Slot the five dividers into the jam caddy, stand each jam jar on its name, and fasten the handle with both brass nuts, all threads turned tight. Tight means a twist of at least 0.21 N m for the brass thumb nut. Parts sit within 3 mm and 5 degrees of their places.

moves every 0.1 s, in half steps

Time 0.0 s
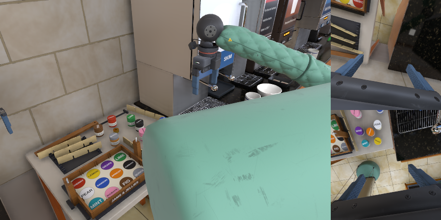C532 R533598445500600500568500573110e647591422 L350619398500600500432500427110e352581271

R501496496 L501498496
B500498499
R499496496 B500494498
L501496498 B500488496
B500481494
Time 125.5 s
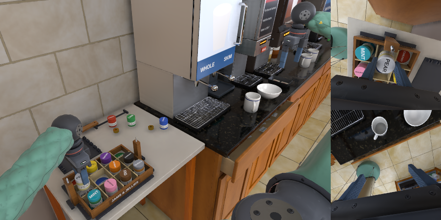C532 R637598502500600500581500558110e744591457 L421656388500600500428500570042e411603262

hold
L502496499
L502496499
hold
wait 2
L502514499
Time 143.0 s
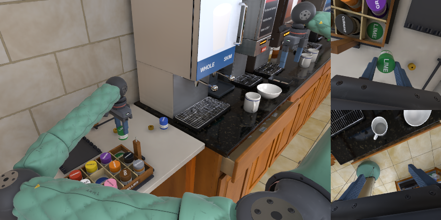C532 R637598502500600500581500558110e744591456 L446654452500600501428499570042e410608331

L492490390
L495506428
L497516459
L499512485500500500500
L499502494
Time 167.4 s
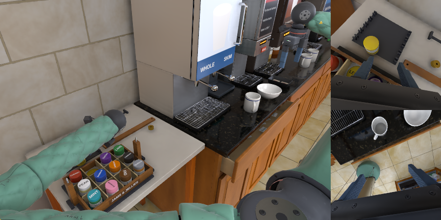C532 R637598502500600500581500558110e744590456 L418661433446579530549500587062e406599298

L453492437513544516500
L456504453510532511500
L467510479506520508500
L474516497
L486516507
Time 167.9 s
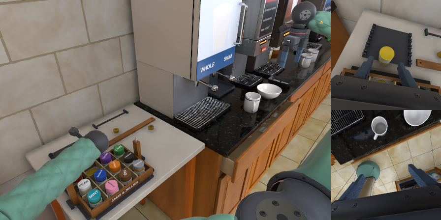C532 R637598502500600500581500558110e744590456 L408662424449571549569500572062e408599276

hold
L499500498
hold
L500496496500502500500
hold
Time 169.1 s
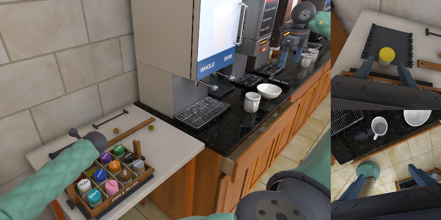C532 R637598502500600500581500558110e744590456 L407663425449571549570501571062e408600276

L492508506
L484518513
L478528518
L479528520502500499500
L481524516
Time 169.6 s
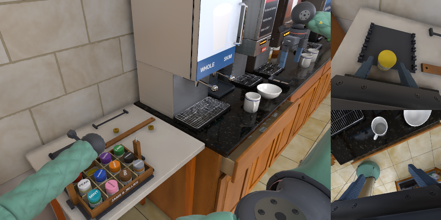C532 R637598502500600500581500558110e744590456 L403668428449571549570500572062e407602280

L487516511
L493506504
hold
hold
hold
L500498496500500500474
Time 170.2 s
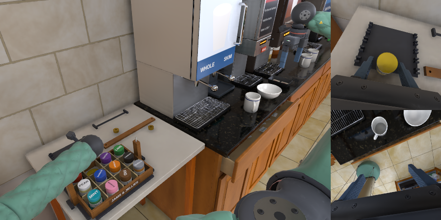C532 R637598502500600500581500558110e744590456 L401671430450571549570500572062e407603282

hold
hold
hold
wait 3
L499496498500500500490
hold
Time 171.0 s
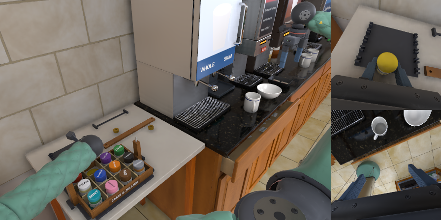C532 R637598502500600500581500558110e744590456 L401671430450571549570500571042e407603282

hold
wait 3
L505482493
L513468491
L533454499496500496500
L554454513489500487500e494472546
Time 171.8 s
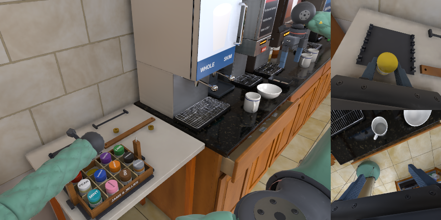C532 R637598502500600500581500558110e744590456 L404666429450572549570500571042e407601281

L581466537476500474500
L599486558462500461500
L607500567452500453500
L601504563450500449500
L597504554450500449500
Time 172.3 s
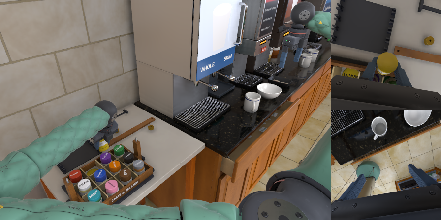C532 R637598503500600500581500558110e744590456 L428663443478595521570500572042e406594310

Re497492504 L592502550452500448500e522504648
Re496490504 L592498550452500448500e530512648
L592498550452500448500e537522649
L596498553450500449500e548536648
L603500554452500448500e556546648
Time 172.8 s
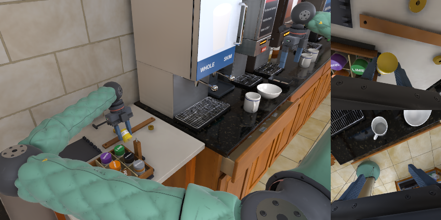C532 R637598502500600500581500558110e744590456 L451663457523595477570500572042e414597345

L601504550456500453500e561552635
L598514536462500461500e559558614
L586528511471500470500e545556576
L563536487482498482500e526550538
L538532477491498491500
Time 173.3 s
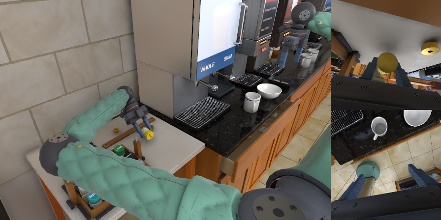C532 R637598502500600500581500558110e744590456 L474669464549572452570500572042e424609366

L521520480
L508508489
hold
hold
hold
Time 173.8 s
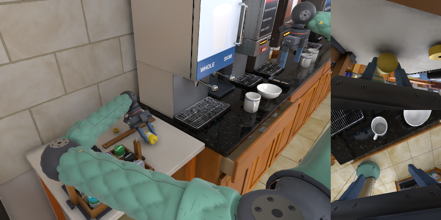C532 R637598502500600500581500558110e745590456 L477672462551571451570500572042e424612366

hold
hold
L498496496
L497496495
hold
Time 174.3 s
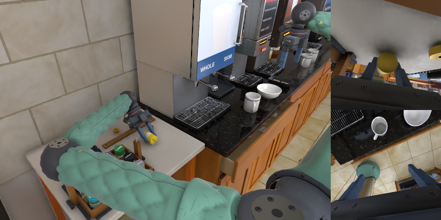C532 R637598502500600500581500558110e744590456 L477672462551571451570500572042e424612366

hold
hold
L499498498
L501504497
L501508497
L501506497499502498500
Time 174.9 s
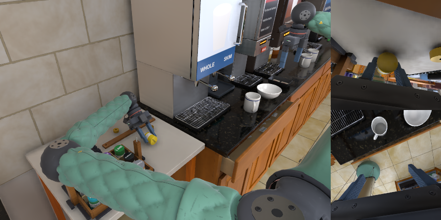C532 R637598502500600500581500558110e744590456 L477673462551571451570500572042e424613366

L501496497500500500500
hold
L498496496
R500496496
hold
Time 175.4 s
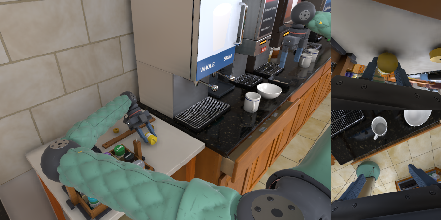C532 R637598502500600500581500558110e744590456 L477673462551571451570500572042e424613366

hold
L501496497502500499518
hold
hold
hold
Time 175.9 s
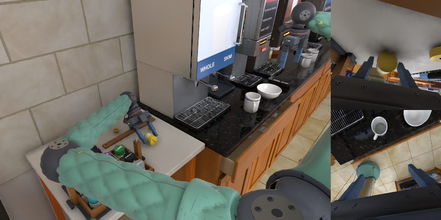C532 R637598502500600500581500558110e744590456 L477673462551571451570500572060e424613365

L499498498501500502500
L501496497506502508500
L501492497514502515500
L500490496523500524500
L500490496532500533500e486464480
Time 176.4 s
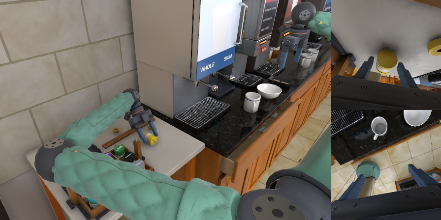C532 R637598502500600500581500558110e744590456 L477672462541582460570500571060e422610363

L499490494539500538500e483454475
L502490495544500543500
L502494495546500546500
L503494496548500547500
L501496497547500546500e490468480
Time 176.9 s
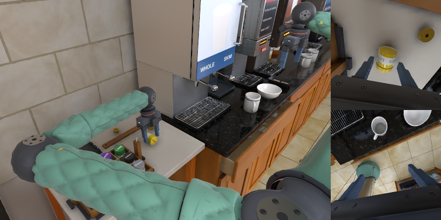C532 R637598502500600500581500558110e744590456 L478671461503600497570500571060e417598353

L500496496545500545500
L502496495545500545500
L502498495546500546500
L500500496547500548500
L501500497546500546500
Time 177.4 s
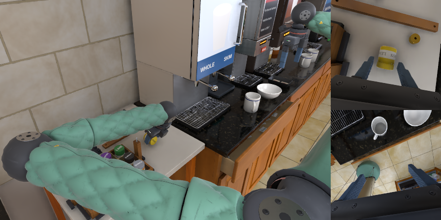C532 R637598502500600500581500558110e744590456 L478671460464586536570500571060e415593349

L501500497546500546500
L501498497545500545500e514520533
L503498496541500542500
L503496496536500536500
L500496496527500527500
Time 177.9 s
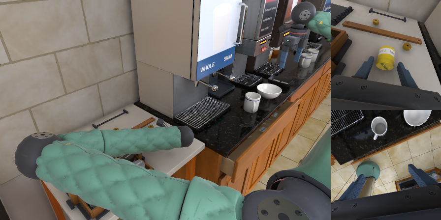C532 R637598502500600500581500558110e744590456 L479671460439551560570500571060e418598355

L500498496519500520500
L498498496510500511500
hold
hold
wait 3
L502498499
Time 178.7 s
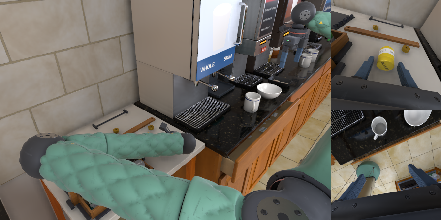C532 R637598502500600500581500558110e744590456 L479671460436543563570500571060e419600357

hold
hold
L499498498500500500476
hold
hold
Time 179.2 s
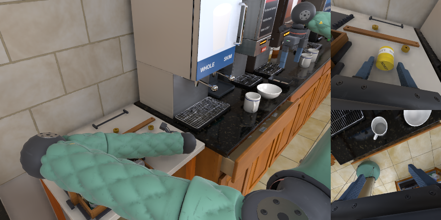C532 R637598502500600500581500558110e744590456 L479672460436543563570500571047e419600358

hold
hold
hold
hold
L501496497500500500490
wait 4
L502484495
L504466491
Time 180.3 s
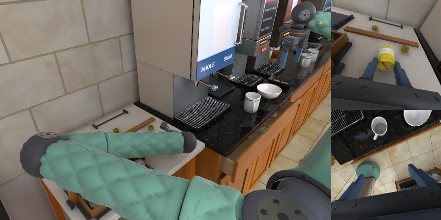C532 R637598502500600500581500558110e744590456 L479670460436544563570500571042e419600358

Re496492504 L510436484e499464498
L513406478e496446491
L512380470498500496500e493434477
L504378462491500491500e489434461
L487386457482500482500e481432436
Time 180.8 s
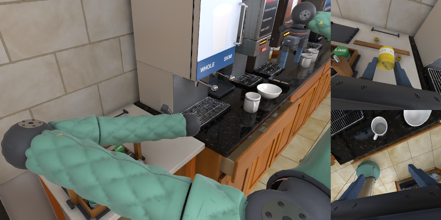C532 R637598502500600500581500558110e744590456 L481645454438549561570500571042e417586351

L470410453476500474500
L449446452470498468500
L435478454468498467500
L420502453461500463500
L410514449458500456500
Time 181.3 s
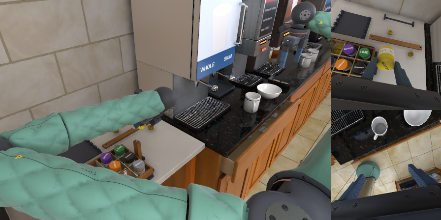C532 R637598502500600500581500558110e744590456 L466637442457580541570501571042e410577326

L409516447455500451500
L413516447453500452500e489512434
L416514448454500454500e495510458
L413512447454500454500e496512470
L407512444453500452500e497518481
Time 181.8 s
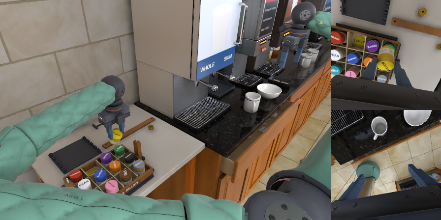C532 R637598502500600500581500558110e745590456 L443641429497600504570499571042e407580307

L404510443454500454500e497524495
L402516439456500457500e498522505
L407524439461500462500e498524510
L431536447473500473500
L460544455483500484500
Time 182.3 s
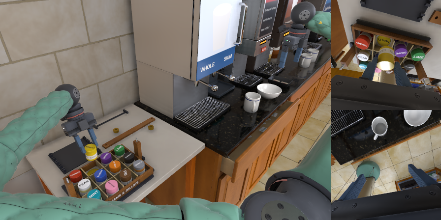C532 R636598502500600500581500558110e744590456 L421648415529592473570499572042e406586304

L486544467489500492500
L502530481
L506516490
hold
hold
hold
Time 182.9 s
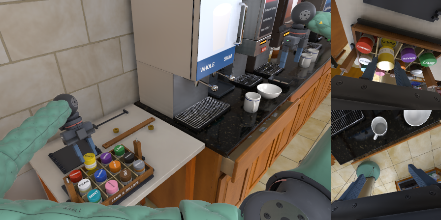C532 R637598502500600500581500558110e744590456 L421654412531590470570500572042e406590302

L502514499
L502530499e500510518
L502544499e500514518
L502544499e500516518
L501536497
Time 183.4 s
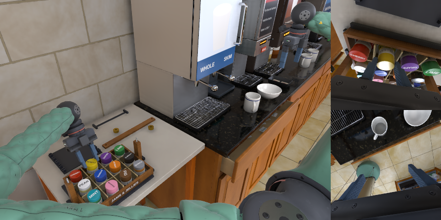C532 R637598502500600500581500558110e744591456 L422663412531590470570500572042e406592304

L501520497
L499506498
hold
hold
hold
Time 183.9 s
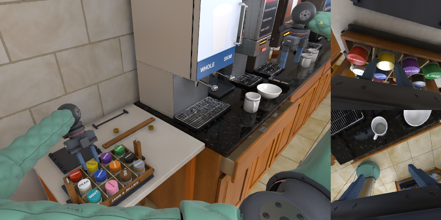C532 R637598502500600500581500558110e744590456 L422664412531590470570500572042e406593304

L499498498
hold
hold
hold
hold
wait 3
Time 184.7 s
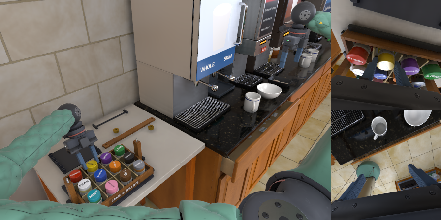C532 R637598502500600500581500558110e744591456 L422664413531590470570500572042e406593304

L501496497500500500514
L501498497
hold
L498498496
hold
L499492498
